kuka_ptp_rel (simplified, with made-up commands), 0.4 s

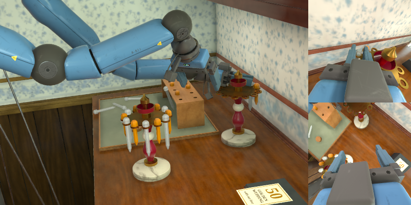R joints -34 52 54 24 -84 -46, 615 254 301, 8 54 -84, 99 -14 0, 94. L joints 40 32 49 85 -37 -91, 708 563 212, 98 4 -17, 4 -100 1, 25. Torso joints 781. Base. Camera 897 -709 637, -38 85 -36, 92 38 -8

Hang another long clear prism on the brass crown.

R: PTP_REL {A1 0.00, A2 -0.09, A3 0.21, A4 -0.01, A5 -0.09, A6 0.04}
L: PTP_REL {A1 2.57, A2 -5.62, A3 11.77, A4 -9.92, A5 -4.32, A6 10.40}
L: GRIP(35.5)
